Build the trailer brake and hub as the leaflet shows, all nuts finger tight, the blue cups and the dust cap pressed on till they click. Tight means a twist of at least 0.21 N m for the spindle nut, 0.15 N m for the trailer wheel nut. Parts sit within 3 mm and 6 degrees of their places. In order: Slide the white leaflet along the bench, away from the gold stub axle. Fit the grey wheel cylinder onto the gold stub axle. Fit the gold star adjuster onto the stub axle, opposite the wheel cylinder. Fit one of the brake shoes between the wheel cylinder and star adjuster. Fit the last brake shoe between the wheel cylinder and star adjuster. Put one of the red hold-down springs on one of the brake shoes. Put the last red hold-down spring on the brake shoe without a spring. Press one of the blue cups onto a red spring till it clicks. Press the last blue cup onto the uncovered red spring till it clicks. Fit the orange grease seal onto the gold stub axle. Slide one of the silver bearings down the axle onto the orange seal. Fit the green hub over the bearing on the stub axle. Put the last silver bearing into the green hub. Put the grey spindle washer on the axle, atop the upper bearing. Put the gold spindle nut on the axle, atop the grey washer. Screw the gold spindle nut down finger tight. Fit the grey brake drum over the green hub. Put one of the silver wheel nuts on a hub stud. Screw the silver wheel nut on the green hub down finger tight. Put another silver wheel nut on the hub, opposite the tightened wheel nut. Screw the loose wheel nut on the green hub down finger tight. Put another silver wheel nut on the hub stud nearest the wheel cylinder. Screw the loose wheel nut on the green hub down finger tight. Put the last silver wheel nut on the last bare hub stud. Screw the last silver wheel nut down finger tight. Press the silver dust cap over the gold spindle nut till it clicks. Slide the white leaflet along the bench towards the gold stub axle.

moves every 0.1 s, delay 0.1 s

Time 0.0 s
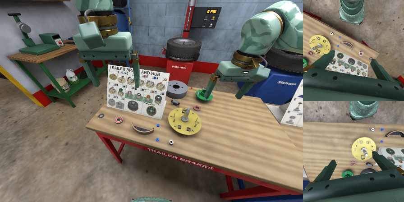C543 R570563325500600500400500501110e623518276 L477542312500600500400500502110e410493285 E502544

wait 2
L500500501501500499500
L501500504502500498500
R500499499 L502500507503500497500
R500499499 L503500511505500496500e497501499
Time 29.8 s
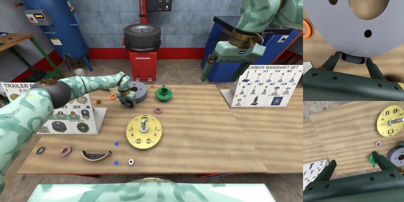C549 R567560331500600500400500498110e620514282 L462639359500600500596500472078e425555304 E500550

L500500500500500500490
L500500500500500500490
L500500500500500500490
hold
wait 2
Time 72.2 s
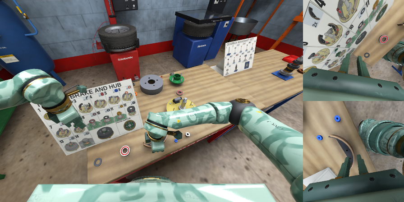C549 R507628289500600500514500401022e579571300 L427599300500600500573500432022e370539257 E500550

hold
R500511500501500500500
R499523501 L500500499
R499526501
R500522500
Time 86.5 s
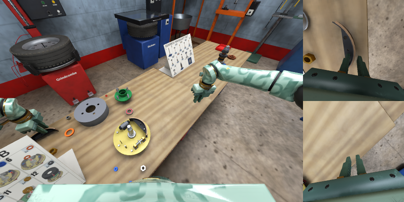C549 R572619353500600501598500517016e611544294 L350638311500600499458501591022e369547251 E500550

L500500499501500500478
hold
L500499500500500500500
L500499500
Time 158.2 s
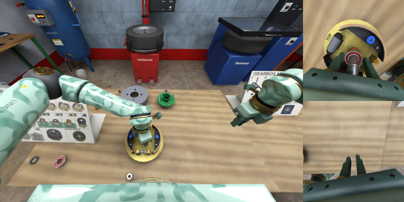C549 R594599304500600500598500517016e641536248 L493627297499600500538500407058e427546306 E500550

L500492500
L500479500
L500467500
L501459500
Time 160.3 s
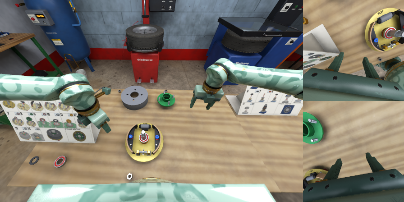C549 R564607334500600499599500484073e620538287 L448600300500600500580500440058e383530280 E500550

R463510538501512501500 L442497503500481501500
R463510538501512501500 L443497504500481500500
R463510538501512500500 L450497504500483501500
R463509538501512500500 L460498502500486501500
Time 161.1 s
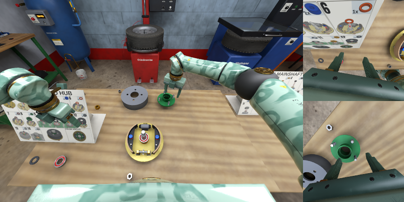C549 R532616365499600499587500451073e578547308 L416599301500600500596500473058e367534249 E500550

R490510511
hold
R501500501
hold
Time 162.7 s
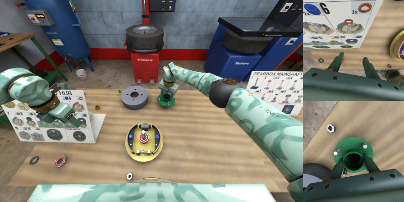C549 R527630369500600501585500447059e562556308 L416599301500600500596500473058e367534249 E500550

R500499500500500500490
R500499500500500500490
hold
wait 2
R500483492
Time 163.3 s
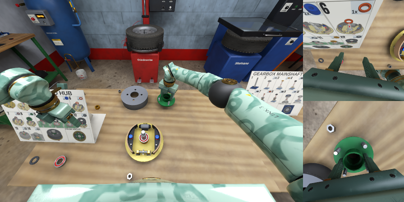C549 R527630369500600501585500447059e561556308 L416599301500600500596500473058e367534249 E500550

R500468482500501500500
R499460468500503500500
R499460455500504501500
R498463448499504501500 L499499498
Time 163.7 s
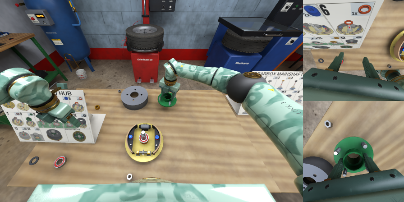C549 R527620359501600501583500445059e574551308 L416599301500600500596500473058e367534249 E500550

R498466448499504501500
R497469448499504500500
R494468449499504500500
R484467453499504501500
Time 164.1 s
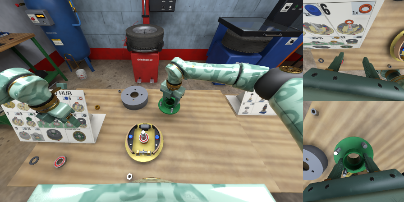C549 R527608338501600501580500440059e590544305 L416599301500600500596500473058e367534249 E500550

R474467457500504501500
R466467462500503500500
R463469463500503500500
R460473464500504501500
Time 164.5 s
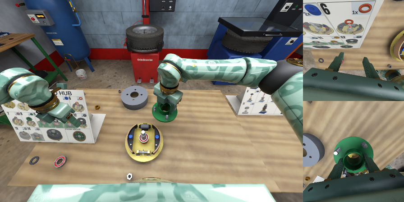C549 R516597321500600500576500435059e589539306 L416599301500600500596500473058e367534249 E500550

R459478462500504501500
R458486461500504500500
R460495462500504500500
R470516472
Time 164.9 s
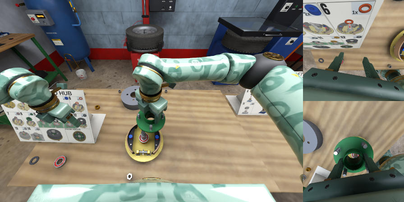C549 R500591305500600500572500430059e574537310 L416599301500600500596500473058e367534249 E500550

R482534483499501501500
R493540492499501501500
R499534497
R501518499
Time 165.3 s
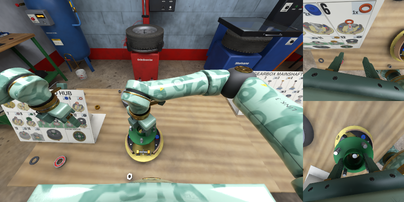C549 R493606298499600500570500429059e565547309 L416599301500600500596500473058e367534249 E500550

R500503499
hold
hold
R501498498501500499500
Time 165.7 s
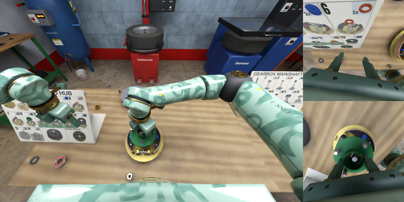C549 R493609298499600500570500429059e565550309 L416599301500600500596500473058e367534249 E500550

R502501496
R501505496
R501509498
R500512499
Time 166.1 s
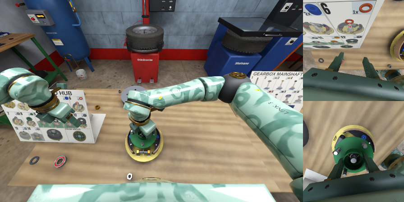C549 R493612297500600500570500429059e565551309 L416599301500600500596500473058e367534249 E500550

R500513500
R500507499
hold
hold
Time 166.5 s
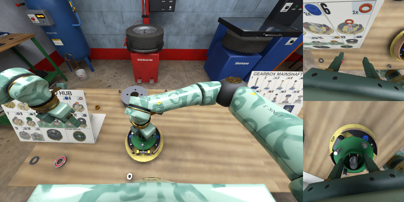C549 R493617297500600500570500429059e564555308 L416599301500600500596500473058e367534249 E500550

R500500499500500500510
R500500499500500499509
hold
R501500500
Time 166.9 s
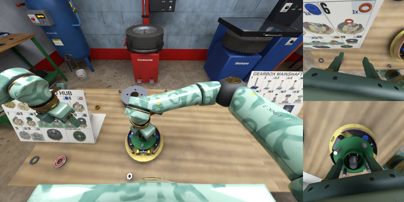C549 R493618297500600500570500429068e564555308 L416599301500600500596500473058e367534249 E500550

R501493500
R501481500
R500472500
R500472500
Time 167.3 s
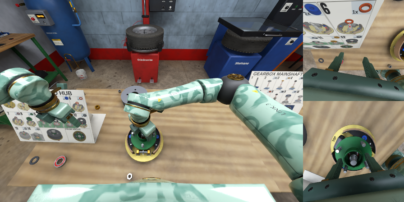C549 R493612297501600501570500429068e564553309 L416599301500600500596500473058e367534249 E500550

R500479500
R500490499
hold
hold
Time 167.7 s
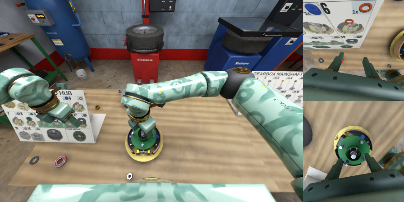C549 R493605297501600500570500429068e564547310 L416599301500600500596500473058e367534249 E500550

hold
B498497499
B493489497
R502499499 B487480495
B484475494
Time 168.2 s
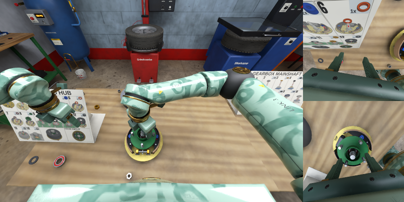C549 R493606297501600500570499429068e565547309 L416599301500600500596500473058e368534248 E500550

B485478494
B491487497
R497500501500500500500
hold
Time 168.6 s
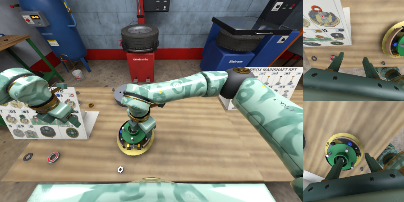C549 R493605298501600501570500429068e563548310 L416598302499600500596501473058e366534249 E500550

R499500501
hold
hold
hold
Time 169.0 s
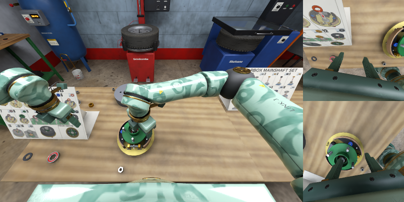C549 R493605298501600501570500429068e564548310 L416598301500600500596500473058e367534249 E500550

R515496501 L489508493500500500506
R533491501 L478516485
R546491501 L471522479
R551495501 L468525478
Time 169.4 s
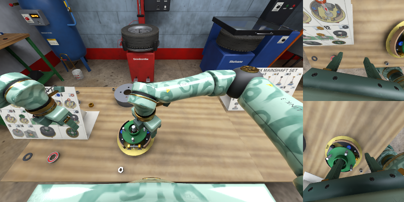C549 R500604298501600501570500429068e571546309 L412602298500600500596500473064e366536243 E500550

R554497502 L466526477
R555497503 L465526477
R555497503 L465526477
R555497502499500500500 L466526477
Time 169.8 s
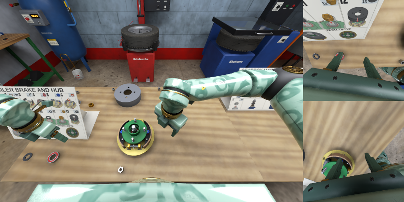C549 R522602299500600501570500429068e594544304 L398613289500600500596500473064e365539227 E500550

R555497502 L466526477e505505472
R555497502 L467526478e504505476
R555497503 L475524483
R555497503 L483521488
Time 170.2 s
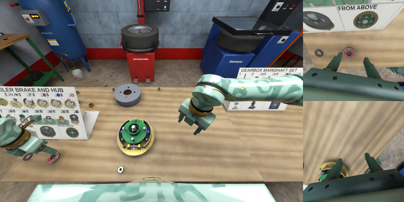C549 R545601301499600500570501429068e617540290 L383625280500600500596500473064e367541215 E500550

R555497503 L492513494
R554497502
R547497502
R537498501
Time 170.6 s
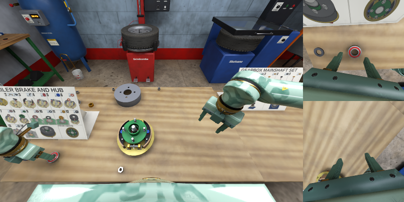C549 R565600303499600500570501429068e633538270 L379631277500600500596500474064e367541214 E500550

R521499501
R508499501
hold
R500500500500500500500 L500500500
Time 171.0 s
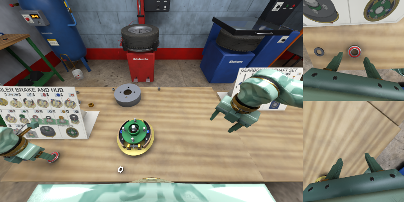C549 R577599303499600500570500429068e637537262 L379630277500600500596500474064e367541214 E500550

hold
hold
L502512500499501500500e497496513
L503523501e495493522
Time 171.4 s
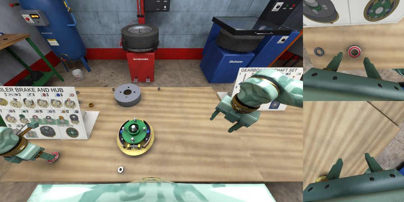C549 R578599303500600500570500429068e637537261 L379631277500600500596500473064e367541214 E500550

L503525500e496495523
L502519500e498498517
L500510499e499499509
hold
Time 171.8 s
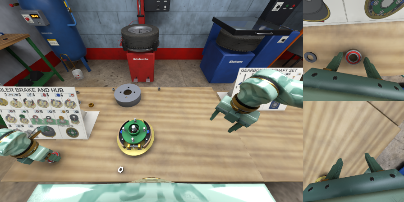C549 R578599303500600500570500429068e637537261 L380641277500600499596500473064e365540223 E500550

L500500500
L500500500500500500460
L500500500500500500460
L500499500500500500460
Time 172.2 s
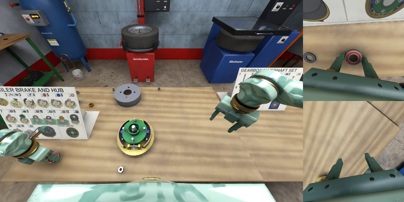C549 R578599303500600500570500429068e637537262 L380641277500600499596500473048e365539224 E500550

L500499500500500500490
L500499500500500500490
L500499500500500500490
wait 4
L508485501
L518472504
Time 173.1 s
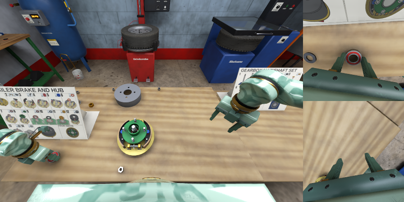C549 R578599303500600500570500429068e637537262 L380641277500600499596500473048e365539224 E500550

L532471508
L543477511
L549480513500500500500
L550481513
